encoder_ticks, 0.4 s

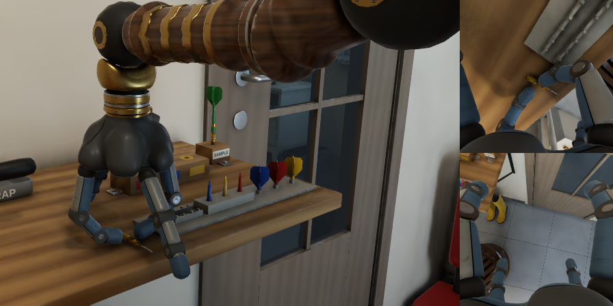R joints 39 -8 -13 117 30 -85 78, 592 -309 250, 56 31 -77, -5 -91 -40, 195, tips 0 -110 179, 109 0 179, 0 109 179, -109 0 179. L joints 14 -2 2 86 0 -85 85, 502 360 6, 0 0 -100, 18 -98 0, 17, tips 0 19 163, 146 0 158, 0 -18 162, -146 0 157. Torso joints 741. Base. Camera -262 566 363, 87 -41 -28, -41 -91 4
2489,1957,1897,3382,2387,1082,2939,195,0,-110,179,109,0,179,0,109,179,-109,0,179,2205,2030,2071,3028,2049,1085,3011,17,0,19,163,146,0,158,0,-18,162,-146,0,157,741,0,0,2048

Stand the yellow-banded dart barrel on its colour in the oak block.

2489,1957,1897,3382,2387,1082,2939,195,0,-110,179,109,0,179,0,109,179,-109,0,179,2205,2031,2070,3022,2049,1092,3012,18,0,19,163,146,0,158,0,-19,163,-146,0,157,741,0,0,2048
